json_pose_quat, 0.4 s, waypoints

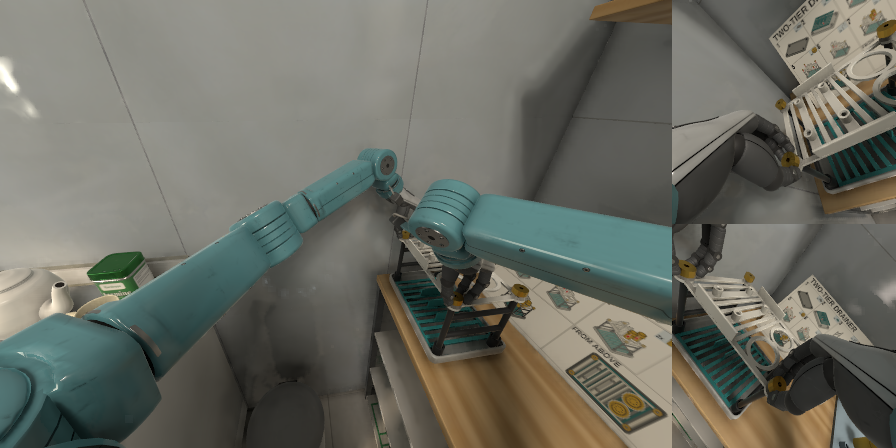R 559 28 186, 0 0 -100, 82 -58 0, 19, tips 15 29 125, 24 63 125, 6 62 125. L 729 184 186, 0 0 -100, -85 53 0, 19, tips 16 -29 124, 24 -63 125, 6 -62 125. Base. Head 34 29. Camera 186 50 508, 73 48 -49, 55 -83 0
{"right": {"position": [0.559, 0.028, 0.186], "rotation": [0.000, -0.888, -0.459, 0.002], "gripper": 0.019, "thumb": [0.015, 0.029, 0.125], "index": [0.024, 0.063, 0.125], "middle": [0.006, 0.062, 0.125]}, "left": {"position": [0.729, 0.184, 0.186], "rotation": [0.000, 0.483, -0.876, -0.002], "gripper": 0.019, "thumb": [0.016, -0.029, 0.124], "index": [0.024, -0.063, 0.125], "middle": [0.006, -0.062, 0.125]}, "base": [0.000, 0.000, 0.000], "head": [0.588, 0.511]}

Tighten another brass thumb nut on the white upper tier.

{"right": {"position": [0.559, 0.028, 0.189], "rotation": [0.000, -0.809, -0.588, 0.002], "gripper": 0.026, "thumb": [0.015, 0.024, 0.125], "index": [0.024, 0.068, 0.125], "middle": [0.006, 0.068, 0.125]}, "left": {"position": [0.729, 0.183, 0.189], "rotation": [0.001, 0.608, -0.794, -0.002], "gripper": 0.026, "thumb": [0.016, -0.024, 0.124], "index": [0.024, -0.069, 0.125], "middle": [0.006, -0.068, 0.125]}, "head": [0.583, 0.514]}
